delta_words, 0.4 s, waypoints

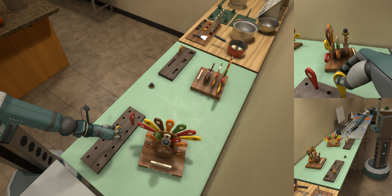R -138 777 397, 40 73 56, 81 0 -58, 3, tips 15 37 124, 22 54 126, 4 56 125. Base. Camera 920, 1 80 60, 100 -1 0

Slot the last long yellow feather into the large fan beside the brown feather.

R up 21 tipaway 0 close 3t502519493i498485494m500494497
